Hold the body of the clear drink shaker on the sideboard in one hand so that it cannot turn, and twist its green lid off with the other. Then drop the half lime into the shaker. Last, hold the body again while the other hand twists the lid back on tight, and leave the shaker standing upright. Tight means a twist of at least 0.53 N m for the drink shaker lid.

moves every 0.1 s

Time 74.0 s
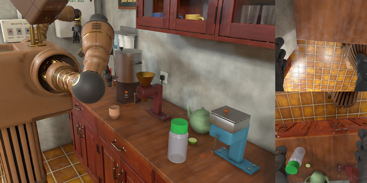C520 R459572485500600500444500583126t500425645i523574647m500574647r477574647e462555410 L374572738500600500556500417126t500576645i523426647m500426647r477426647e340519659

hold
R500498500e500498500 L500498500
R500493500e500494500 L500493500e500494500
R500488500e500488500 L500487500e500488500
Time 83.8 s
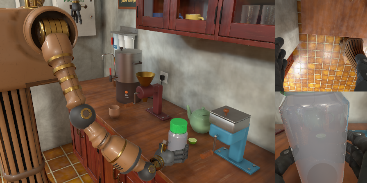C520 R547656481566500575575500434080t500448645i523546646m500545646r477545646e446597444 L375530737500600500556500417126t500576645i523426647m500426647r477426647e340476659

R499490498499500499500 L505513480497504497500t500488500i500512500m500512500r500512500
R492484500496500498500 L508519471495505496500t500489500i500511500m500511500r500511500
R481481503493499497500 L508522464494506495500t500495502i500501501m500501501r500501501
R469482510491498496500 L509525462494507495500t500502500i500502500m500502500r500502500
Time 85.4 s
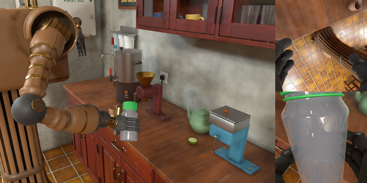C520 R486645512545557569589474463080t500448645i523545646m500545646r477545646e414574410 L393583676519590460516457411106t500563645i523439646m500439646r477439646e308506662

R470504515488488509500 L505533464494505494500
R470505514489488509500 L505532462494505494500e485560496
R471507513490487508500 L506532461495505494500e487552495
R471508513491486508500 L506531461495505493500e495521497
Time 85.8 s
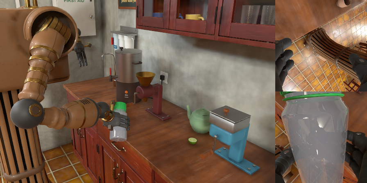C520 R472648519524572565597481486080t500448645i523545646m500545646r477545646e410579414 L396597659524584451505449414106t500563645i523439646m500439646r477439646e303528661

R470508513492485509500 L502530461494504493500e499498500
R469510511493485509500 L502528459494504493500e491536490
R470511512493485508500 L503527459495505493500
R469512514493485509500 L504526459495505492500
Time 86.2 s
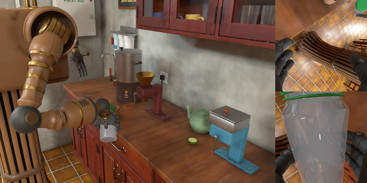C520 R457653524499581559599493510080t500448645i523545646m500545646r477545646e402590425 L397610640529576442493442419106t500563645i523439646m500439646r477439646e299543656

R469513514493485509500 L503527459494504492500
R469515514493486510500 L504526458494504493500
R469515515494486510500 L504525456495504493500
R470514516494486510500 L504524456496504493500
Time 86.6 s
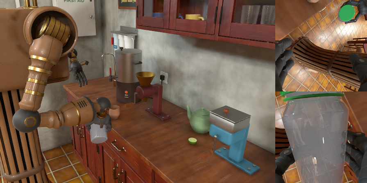C520 R442659531475584549594509532080t500448645i523546646m500545646r477545646e392601445 L399621621534567434481436425106t500563645i523439646m500439646r477439646e296569642

R470514516493486511500 L504523456496504494500
R472513516494486511500 L506523457496504494500
R474513515494486510500 L509522457496504494500
R478510512495488508500 L510521456496504494500
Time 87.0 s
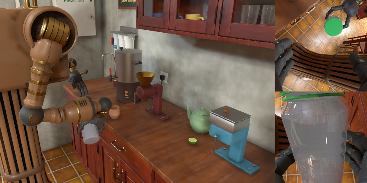C520 R429665537454582534583526550080t500448645i523546646m500545646r477545646e386608468 L402631602536559428470434431106t500563645i523439646m500439646r477439646e299592618

R484507508496490506500 L511521456496504495500
R491504504498494504500 L512520456497504496500
L512517457497504496500
R500500500 L510514464497503496500
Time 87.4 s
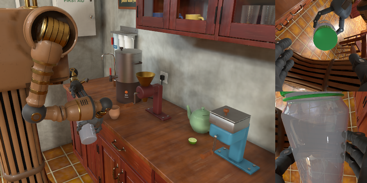C520 R426666539448580528578531555080t500448645i523546646m500545646r477545646e385609476 L407640582536552423462433437106t500563645i523439646m500439646r477439646e310605589

L508511472498503497500
L504506484
hold
hold
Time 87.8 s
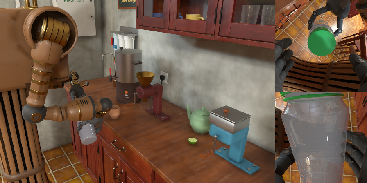C520 R426666539448580528578531555080t500448645i523546646m500545646r477545646e385609476 L409642577535551421459433438106t500563645i523439646m500439646r477439646e315608578

L500500501
L501500499t500496500i500503500m500503500r500503500
L503503493t500494500i500506500m500506500r500506500
L505508487
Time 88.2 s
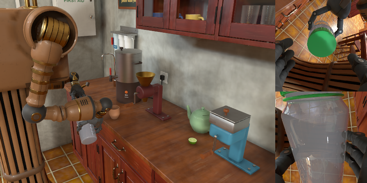C520 R426666539448580528578531555080t500448645i523546646m500545646r477545646e385609476 L410643575535551421459433438099t500559645i523443646m500443646r477443646e316608577

L507512481i500506500m500506500r500506500
L509513478i500506500m500506500r500506500
L509512478499500500500t500498500i500506500m500506500r500506500
L507511480t500497500i500506500m500506500r500506500
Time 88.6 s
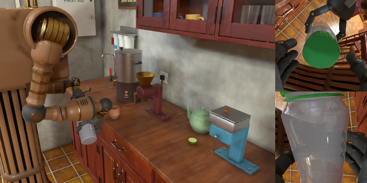C520 R426666538448580529578531555080t500448645i523546646m500545646r477545646e384609476 L413649565535550421459432439090t500557645i523449646m500449646r477449646e322608564

L505510483t500496500i500506500m500506500r500506500
L505508488t500496500i500506500m500506500r500506500
L505506492t500495500i500506500m500506500r500506500
L503504494t500495500i500505500m500505500r500505500
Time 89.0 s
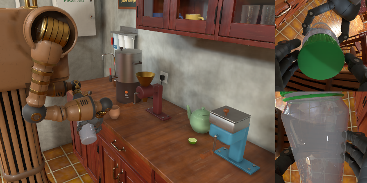C520 R426666539448580528578531555080t500448645i523545646m500545646r477545646e385609476 L416652560535550421459432439080t500553645i523456646m500455646r477456646e326607557

L501502496t500495500i500505500m500501500r500505500
Lt500495500i500505500r500505500
Lt500495500i500505500r500505500
Lt500495500i500505500r500505500
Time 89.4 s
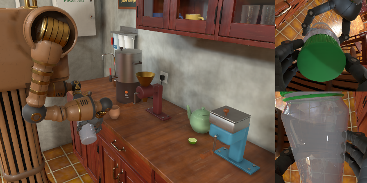C520 R426666539448580528578531555080t500448645i523545646m500545646r477545646e385609476 L416653560536550421459432439074t500548645i523462646m500455646r477461646e327607556

Lt500495500i500505500r500505500
Lt500500499i500500501r500500501
Lt500491500i500504500m500505501r500504500
Lt500480498i500510499m500511500r500510499
Lt500470495i500516497m500516499r500516497
Lm500516498r500516497
Lt500470494i500517497m500518498r500518497
hold
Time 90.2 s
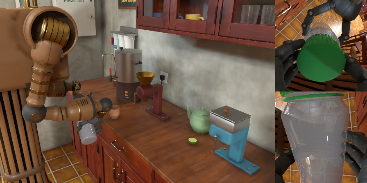C520 R426666539448580528578531555080t500448645i523545646m500545646r477545646e385609476 L416653560536550421459432439069t500544645i523464647m500457647r477463647e327607556

Li500517497
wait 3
L500499500497496506500
L500499500493491514500
L500500500489485524500
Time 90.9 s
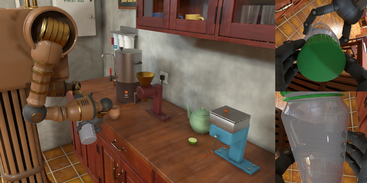C520 R426666539446580528577533555080t500448645i523546646m500545646r477545646e385609477 L416652560536550421474424440069t500544645i523464647m500457647r477463647e327607556

L500500500485479533500
L500500500483476538500
L499499500482474540500
R499500500501501498500 L499499500481474541500
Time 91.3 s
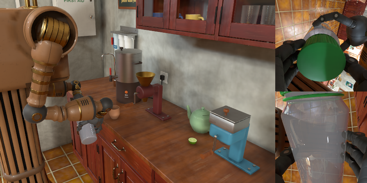C520 R426666539447580528577532555080t500448645i523545646m500545646r477545646e385609477 L416653560536551422540416464069t500544645i523464647m500457647r477463647e327607556

L499499500481474541500
L500499500481474540500
L500499500481474540500
L500499500481474540500
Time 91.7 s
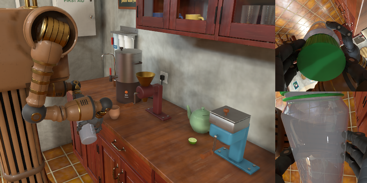C520 R426666539448580529578531555080t500448645i523546646m500545646r477545646e385609476 L415653560536551421588454510069t500544645i523464647m500457647r477463647e327607556

L500499500481474540500
L500499500481474540500
L500499500481474540500
L500500500481474540500
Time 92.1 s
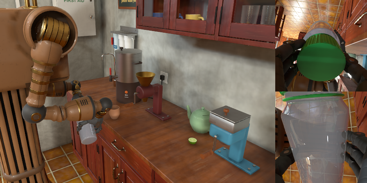C520 R426666539448580529578531555080t500448645i523546646m500545646r477545646e385609476 L415652560536551421584519551069t500544645i523464647m500457647r477463647e326607556

L500500500481474540500
L500499500482475539500
L500499500482475539500
L500499500481474540500
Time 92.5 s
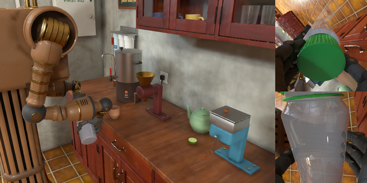C520 R426666539448580529578531555080t500448645i523546646m500545646r477545646e385609476 L415652560536551422531572561069t500544645i523464647m500457647r477463647e327607556

L500499500481474540500
L500499500481474540500
L500499500481474540500
L500499501481474539500
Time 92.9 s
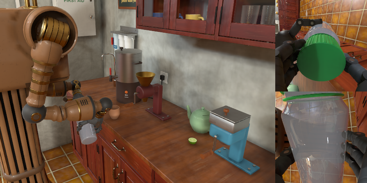C520 R426666539448580529578531555080t500448645i523546646m500545646r477545646e385609476 L415652560535551422460584537069t500544645i523464647m500457647r477464647e327607556

L500499501481474539500
L500499501481475539500
L499499501483477535500
L499498501486480529500
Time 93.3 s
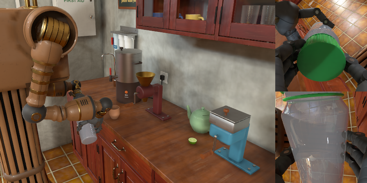C520 R426666539448580529578531555080t500448645i523546646m500545646r477545646e385609476 L415652561535551421414551495069t500544645i523464647m500457647r477463647e327607557

R500500499 L499497502490485521500
L497498503493490514500
L498499502496495507500
R500499500 L500500501499499502500
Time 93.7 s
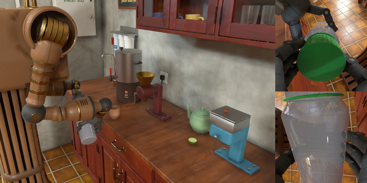C520 R426666538448580529578531555080t500448645i523546646m500545646r477545646e385609476 L415651562536550421408534480069t500544645i523464647m500457647r477463647e325607558

L501500500
hold
L499499500
R500500499 L497496504
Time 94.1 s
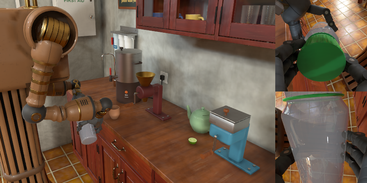C520 R426666538448580529578531555080t500448645i523546646m500545646r477545646e385609476 L415651562536550421408534480069t500544645i523464647m500457647r477463647e325607558

R501501498 L495494509
R502503496 L494491514
R503503494 L493490516
R508503489501500500500 L494492514
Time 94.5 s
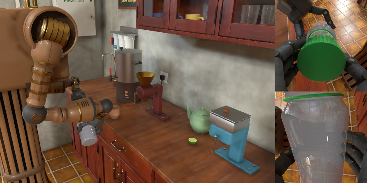C520 R427667536448580529578531555080t500448645i523546646m500545646r477545646e386609474 L412647568536550421408534480069t500544645i523464647m500457647r477463647e321608565

R514501484504501501500 L495494509
R521492484509502502500
R528481487513503502500 L500499500
R533474491515504503500
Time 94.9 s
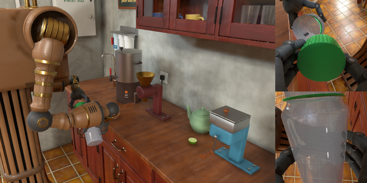C520 R438662530447574542579525556080t500448645i523546646m500545646r477545646e399608457 L411646570536550421408534480069t500544645i523464647m500457647r477463647e319608568

R536472495516504504500
R539474498516506504500
R542477501516507504500
R542481502515508504500
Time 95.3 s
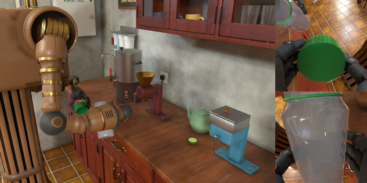C520 R456651530448558562583516554080t500448645i523546646m500545646r477545646e418603442 L411646570536550421408534480069t500544645i523464647m500457647r477463647e319608569

R542484503515509503500
R541488504515509502500
R540492505515509502500
R538494505515509502500
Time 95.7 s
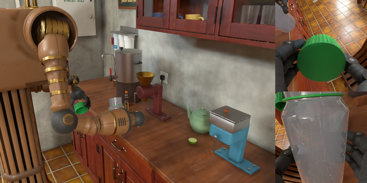C520 R474646533456540580589508545080t500448645i523546646m500545646r477545646e430600440 L411646570536550421408534480069t500544645i523464647m500457647r477463647e319608568

R536495504515509503500
R535497502515509503500
R533497500514510502500
R532498500514510502500
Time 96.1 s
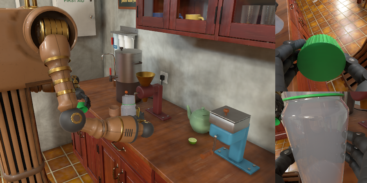C520 R490644533467519593594503533080t500448645i523546646m500545646r477545646e436601445 L411646569536550421408534480069t500544645i523464647m500457647r477463647e319608568

R532500501514509502500
R529503500512509502500 L500500501
R524507499510508501500
R514512499507505500500
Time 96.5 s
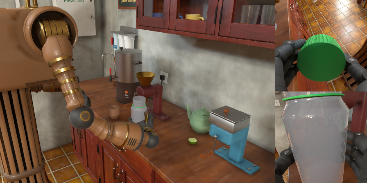C520 R503646533478501598598500522080t500448645i523546646m500545646r477545646e443603454 L411646570536550421408534480069t500544645i523464647m500457647r477463647e319608569

R505515499
R500515499500501500500
R499513500
R499510500
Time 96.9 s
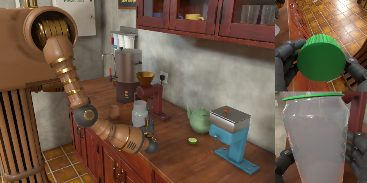C520 R503652533480500598598500520080t500448645i523546646m500545646r477545646e446604460 L411646570536550421408534480069t500544645i523464647m500457647r477463647e319608569

R500507500
R500505500
R499503500
R499502500
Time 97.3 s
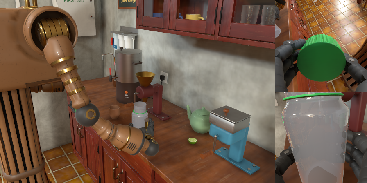C520 R503654533480500598598500520080t500448645i523546646m500545646r477545646e447604462 L411646570536550421408534480069t500544645i523464647m500457647r477463647e319608569

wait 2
Rt500528498i500488500m500482499r500488500
Rt500522500i500494501m500488501r500494501
Rt500505504i500518501m500503503r500518501
Rt500486503i500536496m500514502r500536496
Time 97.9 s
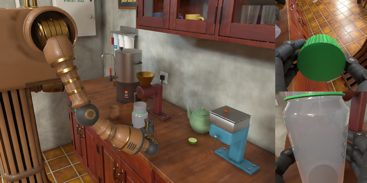C520 R503654533480500598598500520081t500449645i523550648m500548648r477549647e447604462 L411646570536550421408534480069t500544645i523464647m500457647r477463647e319608569

Rt500478500i500552482m500525499r500546488
Ri500535486r500535486
R500500500t500486497i500520488r500519489
Rt500492498i500510493m500506499r500513490
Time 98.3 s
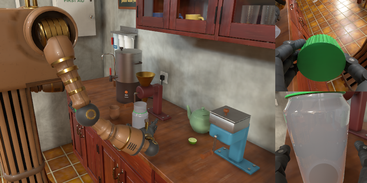C520 R503655533480500598598500520124t500429646i523596634m500572647r477594636e447604462 L411646570536550421408534480069t500544645i523464647m500457647r477463647e319608569

hold
Rm500501500
R500500498t500504500m500495500
R502500489t500512500m500487500
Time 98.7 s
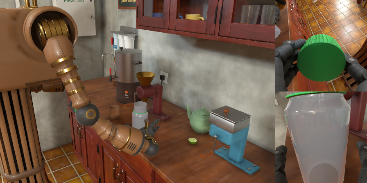C520 R503655533480500598598500520126t500426645i523602629m500573647r477602629e447604462 L411646570536550421408534480069t500544645i523464647m500457647r477463647e319608569

R506500477
R511498466498499501500t500510499m500490499
R517494461496499501500t500507499m500489499
R525486465492499501500t500506500m500490500
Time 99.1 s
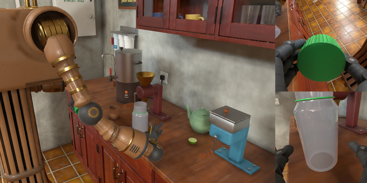C520 R508654519479503598598502521101t500439645i523603629m500558647r477602629e452600457 L411646570536550421408534480069t500544645i523464647m500457647r477463647e319608569

R532478473487499502500t500506500m500495500
R534473482484500503500t500507500m500497500
R533471490483501503500t500499500i500499501m500493500r500499501
R532471496483502502500t500508501i500497503m500478499r500496504
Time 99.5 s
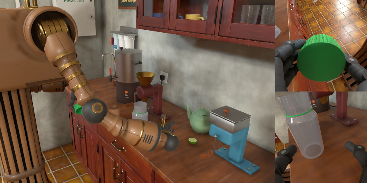C520 R522643510478524594597510520089t500444645i523603629m500551646r477602629e458592447 L411646570536550421408534480069t500544645i523464647m500457647r477463647e319608569

R530472499484504501500t500503500i500500499m500500501r500501500
R528475502484506501500i500501499m500506500r500501499
R527478504484508500500
R527485504485509499500
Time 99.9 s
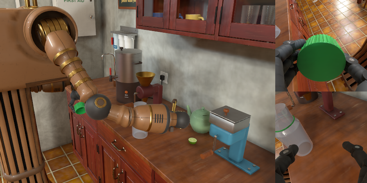C520 R535633511485547587598516508084t500447645i523603629m500549647r477601631e463585442 L411646570536550421408534480069t500544645i523464647m500457647r477463647e319608569

R527493504486510499500r500503498
R527503504487511500500
R527512504487512500500r500502498
R526520504487512500500
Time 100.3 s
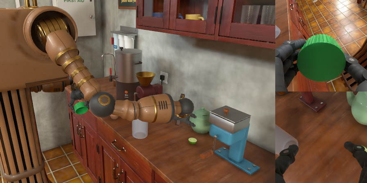C520 R548634512499564577598515489086t500447645i523603629m500551647r477603629e466585446 L411646570536550421408534480069t500544645i523464647m500457647r477463647e319608569

R525523503487511500500
R524522503486512500500
R522518503486512501500
R522514501487512500500
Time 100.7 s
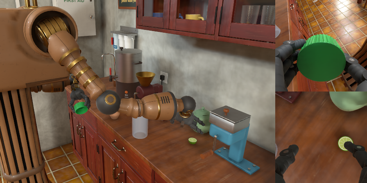C520 R559644513510578561594513469086t500447645i523603629m500551646r477603629e471587457 L411646570536550421408534480069t500544645i523464647m500457647r477463647e319608568

R523511500487512499500
R522509499487512499500
R520507500488512499500
R516505501490510499500
